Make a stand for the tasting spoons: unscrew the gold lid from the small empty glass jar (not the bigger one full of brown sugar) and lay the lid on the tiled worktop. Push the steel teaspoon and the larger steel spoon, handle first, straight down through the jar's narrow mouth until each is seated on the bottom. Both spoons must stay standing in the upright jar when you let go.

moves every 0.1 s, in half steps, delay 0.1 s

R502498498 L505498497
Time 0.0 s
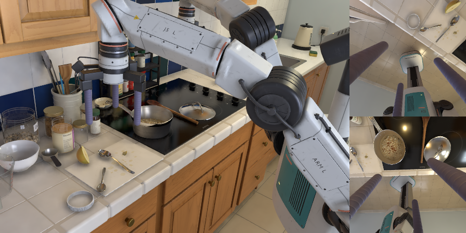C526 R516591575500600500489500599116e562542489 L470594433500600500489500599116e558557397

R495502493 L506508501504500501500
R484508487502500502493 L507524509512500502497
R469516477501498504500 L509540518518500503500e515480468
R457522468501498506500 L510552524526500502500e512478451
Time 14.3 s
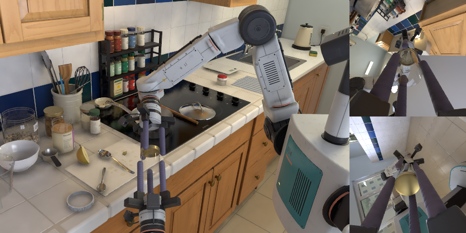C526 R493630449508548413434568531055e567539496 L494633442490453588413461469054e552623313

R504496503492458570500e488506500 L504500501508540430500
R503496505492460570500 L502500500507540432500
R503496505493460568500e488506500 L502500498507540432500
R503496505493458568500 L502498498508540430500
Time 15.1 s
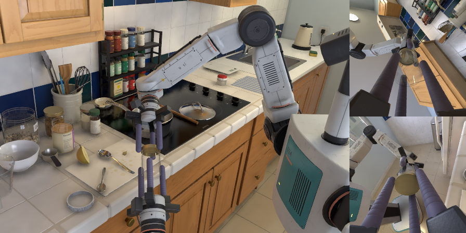C526 R493629449509547412408471475055e566540495 L494633442489453588425561524054e551620314

R502498502496472550500e490504496 L502498500506526450500
R502498500494482534500 L502498500504518466500
hold
hold
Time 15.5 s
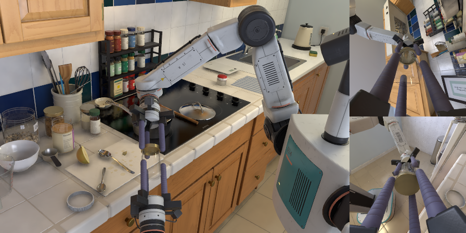C526 R493629450510547412433439459055e566540495 L494633442490453588460583540054e551619314

hold
R500494510502500500500
R493490519504502501500
R469488525511512496500e494504489 L502496500499498504500
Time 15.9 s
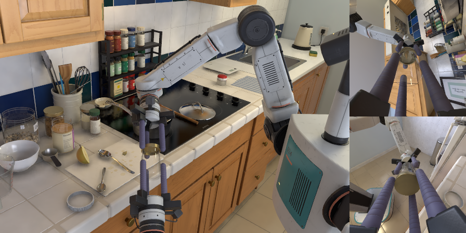C526 R493629450510547413433438459055e566540495 L494633442490453588461583540054e551619314

R445492525518520491500e487508471 L502498500500494512500
R422510517529528487500e474516449 L502498500497484530500e497500504
R405530512536536482500e463526431 L502498500496474548500
R403544510538540482500e456536424 L502498500494466562500e505526493
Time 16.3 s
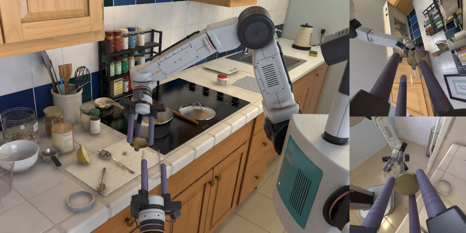C526 R481628456502559419424448461055e564541489 L494633442490453588449578536054e551619314

R407550511539540484500e454544423 L502498500493462568500
R411552511539538484500e450548437 L504498499492462572500
R413552514537538484500e445548462 L506496501492464572500
R410552515538538482500e440552484 L502498502492462572500
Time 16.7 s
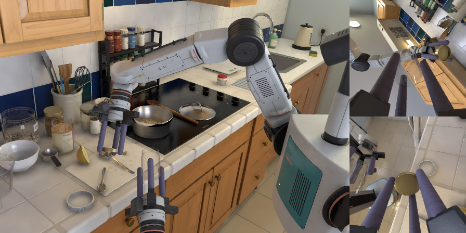C526 R460639458492580441408471473055e554550475 L494633442490453588411543513054e552623312

R410550517538538482500e433564487 L502498502492462570500
R418554517537538486500e434576473 L502498502493464568500
R431558513535536488500 L502498500493466566500
R442558508533532487500e436588481 L504498501494468562500
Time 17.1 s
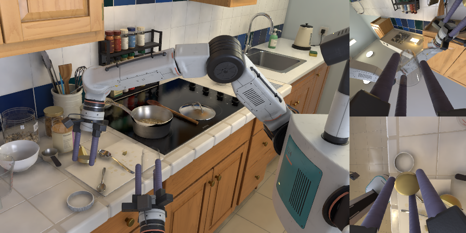C526 R441651461491594468401489494055e541563470 L494633442490453588402491484054e553625312

R454558509530528489500e439584502 L504498501495470556500
R462558512526526490500e441586512 L504496503493472552500
R469558513522522491500 L502496502493470556500
R478560510515516492500 L502498502493466564500
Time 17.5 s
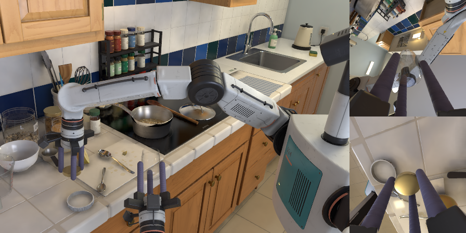C526 R429664463497600491401498515055e529580469 L494633442490453588421450464054e554627311

R487556504511510496500 L504498503493464568500
R495542503 L504498503492464570500
R502526502502502500507 L504498501493464568500
R506512501 L504496501494468558500
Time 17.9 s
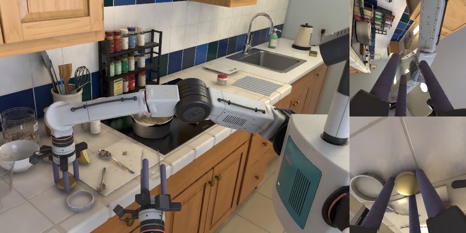C526 R425676464500600500403500523055e522593470 L494633442490453588467418453054e554629311

R506512501500500500510 L502498502495476544500
L500498502498488524500
R508514499 L500498500499496508500
hold
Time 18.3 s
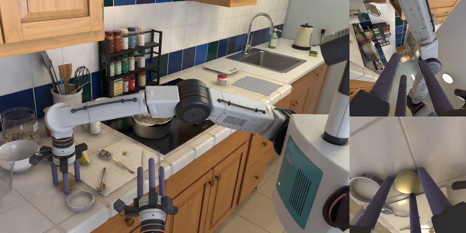C526 R425676464500600501403500523065e522594470 L494633442490453588504412453054e555631310

L502498502
hold
hold
R508500499
R510486500498502498500
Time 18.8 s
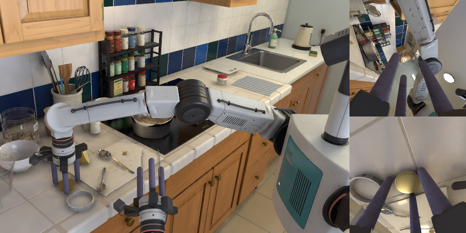C526 R425676464500600500403500523065e522594470 L494633442490453588505412453054e555631310

R519458497495512495500
R529430495489524494503
R546418490484536489500
R559418488479546482505e519450519
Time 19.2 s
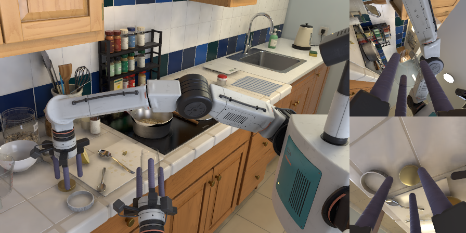C526 R428668463503600496406504533066e524588471 L494633442490453588505412453054e555631310

R567424489475552480500
R572432494475554478500
R582438497475554478500
R587442502475554480503
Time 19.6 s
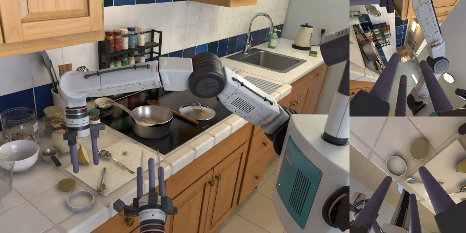C526 R441652461511597477426524563071e532572475 L494633442490453588505412453054e555631310

R588444505475554480500e559428522
R588446505473554477500e561434522
R586448504475554478500e567438525
R586448506475554478500e572440528
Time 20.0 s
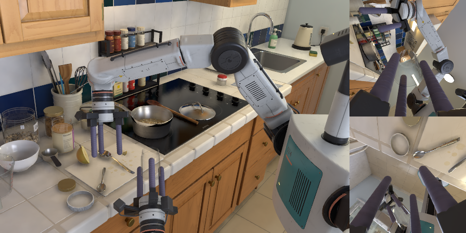C526 R460640461510588454462546580074e547554479 L494633442490453588505412453054e555631310

R586448506475552480500e579446527
R584448508475552480500e585450524
R582448508475554480500e588456519
R576452505477550480500e589462513
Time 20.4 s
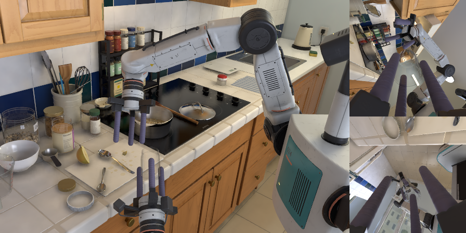C526 R478629463500577436504563577074e567540484 L494633442490453588505412454054e555631310

R562470492483538483500e569478501
R544490479486528487500e540496456
R524510466491518492500e514510429
R511528449e495514444
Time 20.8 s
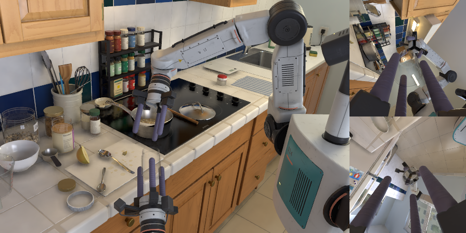C526 R492622461487568428534571561074e584535481 L494633442490453588505412454054e555631310

R503536444e489508480
R502534450498500500500e488500510
R502528464e487498516
R502518478500500500473e487500506
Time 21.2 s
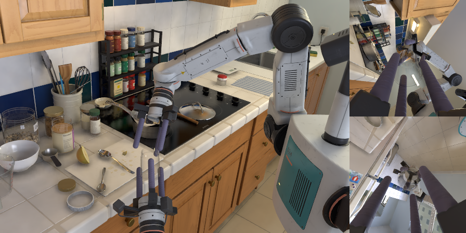C526 R493629449486567427537572559074e584536474 L494633442490453588505412453054e555631310

R502508488
R503502494
hold
hold
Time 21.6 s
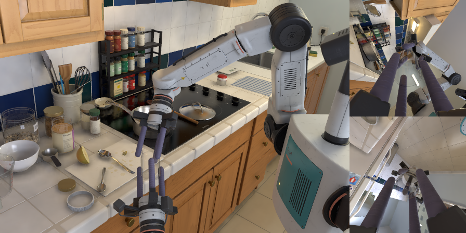C526 R493632446486567427537571559054e583536475 L494633442490453588505412453054e555631310

hold
hold
R502498500500500500490
hold
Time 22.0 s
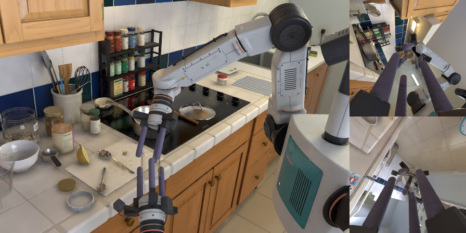C526 R493632446486567427537571559053e583536475 L494633442490453588505412453054e555631310

hold
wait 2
L502498502500500502512
hold
hold
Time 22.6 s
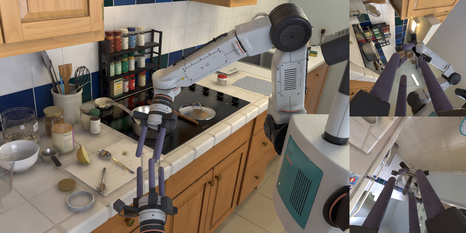C526 R493632446486568428537571559053e583536475 L494633442491453588505412453054e555631311

hold
L504498501500500500516
hold
R501494506 L503502496
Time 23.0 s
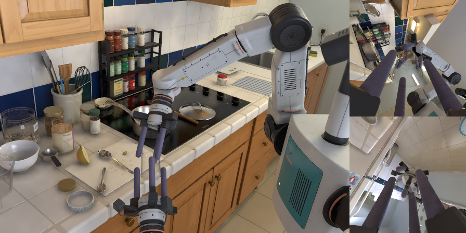C526 R493632446486568428537571559053e583536475 L494633442491453588505412453082e555631311

R499488518 L503508484
R494484534502500502500 L505514470
R483482556510496504500e484502511 L508518453
R467484574517492507500e469508505 L510518443
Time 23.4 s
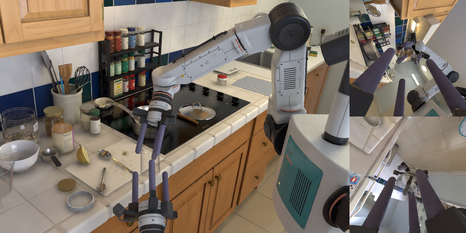C526 R492631449486568428537571560053e583536477 L494635438490453588505412453082e557632309

R451498585527488511500e454516496 L507512446
R440512591533486512500e441522490 L505504458500500500500
R435520595534484514500e435528487 L504498478
R435524597536484514500e435530487 L503498494
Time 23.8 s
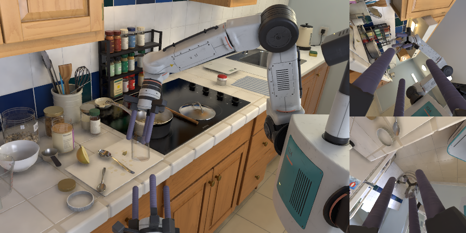C526 R481630467487579440527561575053e575538477 L496638426490453588505412453082e563631303

R435526597536484514500e437534487
R435526595536484516500e439536490
R435526595536484516500e440538492
R433524594538484515500e440538492
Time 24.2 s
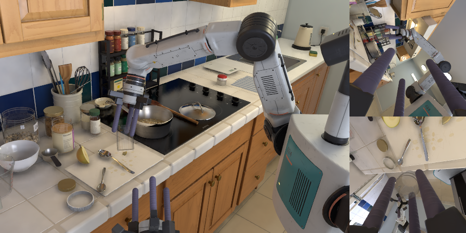C526 R467636488484591461510541591053e562545475 L496638426490453588505412453082e564631302

R433522594538484515500e442540494
R433522596536484516500e444544497
R433522596536484516500
R433522594536484514500
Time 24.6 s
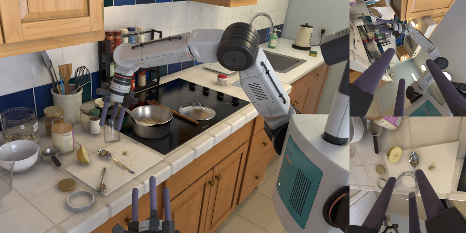C526 R451641509478596484495515599053e550553475 L496638426490453588505412453082e564631302

R433524588534486514500
R433528576528488513500e446552509
R430534553521492510500
R432540531511496506500
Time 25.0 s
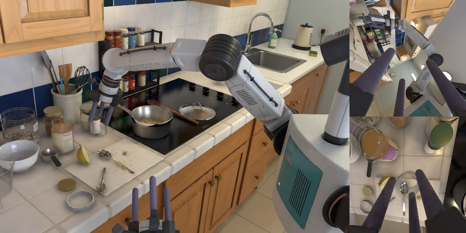C526 R436647528470595504484491598053e539562477 L496638426490453588505412453082e564631302

R444546517
R460546508
R479540503 L504496501
R492530499500500502510
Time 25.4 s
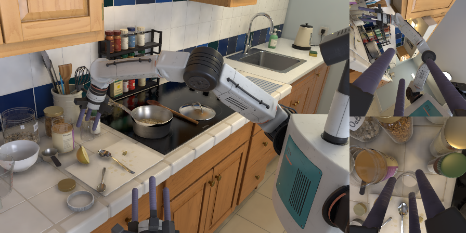C526 R424657533468594508483485597053e529573483 L496638426490453588505412453082e564631302

R500518498500500502504
R502506500500500502519
hold
hold
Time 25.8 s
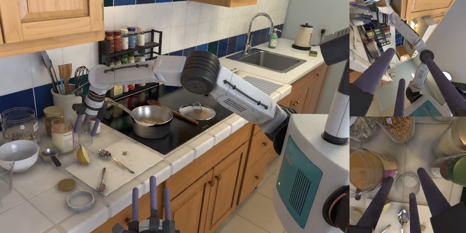C526 R422662533467594508483485597058e528575483 L496638426490453588505412453082e564631302

hold
hold
hold
R506482499
R509466497e503498494
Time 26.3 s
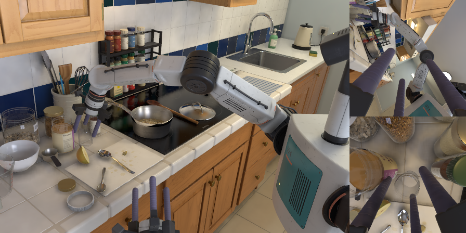C526 R422662533467594508483485597072e528575483 L496638426490453588505412453082e564631302

R513446494
R519434485498500498492
R527438460497500493500
R535458435493502491482
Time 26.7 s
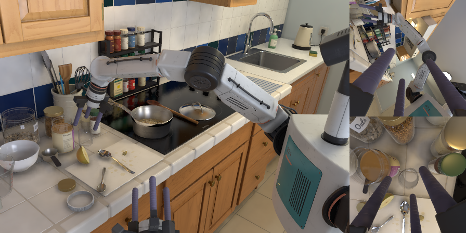C526 R425652531468594508483486597072e531570481 L496638426490453588505412453082e564631302

R541480416490502488500e518488463
R544496404489502484491
R545510400489504484500e517490472
R545514400489504484491e522478491
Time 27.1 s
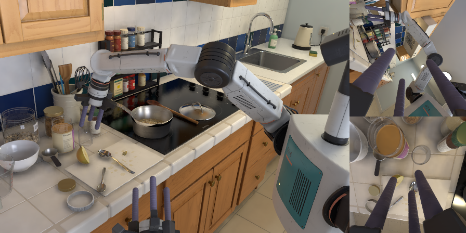C526 R433646513476597502483494598044e537566473 L496638426490453588505412453082e564631302

R547516400487502484500e521474510
R545514400486502486496e516476515
R545516400486502486500e512484514
R543520402489502484500e505492509
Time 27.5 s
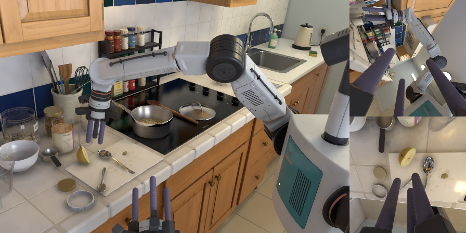C526 R443650491487599494485504599031e544559472 L496638426490453588505412453082e564631302

R539534411489502484500e494506499
R535548425488502486500e485514504
R527564448490502488500e475520516
R517570470491502492500
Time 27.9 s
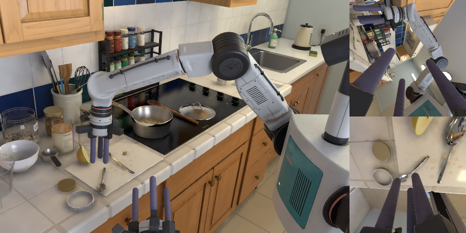C526 R451657471498599487488513598031e545558472 L496638425490453588505412453082e564631302

R510564488
R505550497498500498500
R504530501
R502516502
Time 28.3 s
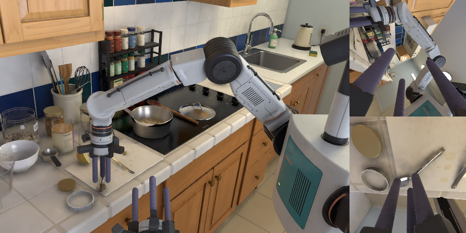C526 R453671467502599483490517598031e540563473 L496638426490453588505412453082e564631302

R502506502
hold
hold
R502498502500500502469
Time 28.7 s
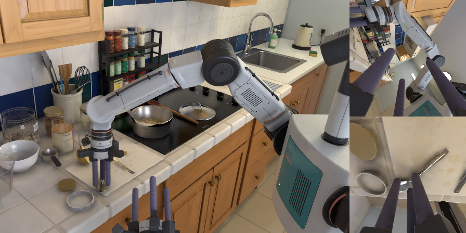C526 R453674467502599483490517598031e539564474 L496638425490453588505412453082e564631302

hold
R502498502500500500500
hold
hold
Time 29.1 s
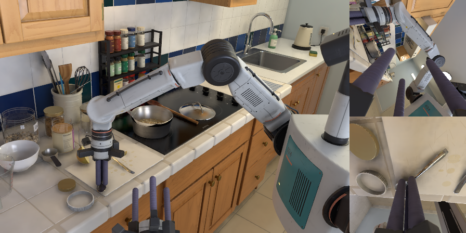C526 R453674467502599483490517598009e539563473 L496638425490453588505412453082e564631302

hold
hold
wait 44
Re493502515
Re490498533
